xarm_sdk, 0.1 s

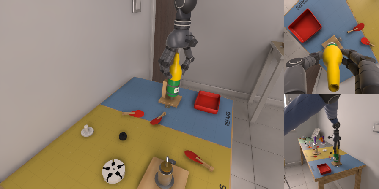R 664 -240 150, 1 0 -100, 67 74 1, 50, tips 0 -36 176, 15 36 178, -15 37 178. Base. Camera 535 401 436, 34 -77 -54, -91 -41 1
arm.set_servo_cartesian([663.6, -239.9, 150.3, 179.6, 0.3, 137.8])
arm.set_gripper_position(278)
arm.move_thumb(0.0, -36.0, 176.0)
arm.move_index(15.2, 36.3, 177.7)
arm.move_middle(-15.2, 36.5, 177.8)
base.move(0.0, 0.0, 0.0)

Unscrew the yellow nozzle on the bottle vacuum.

arm.set_servo_cartesian([664.3, -240.0, 150.8, 179.9, 0.5, 159.7])
arm.set_gripper_position(197)
arm.move_thumb(0.0, -8.4, 166.8)
arm.move_index(15.2, 14.3, 171.8)
arm.move_middle(-15.2, 14.5, 172.0)
base.move(0.1, -0.1, 0.0)
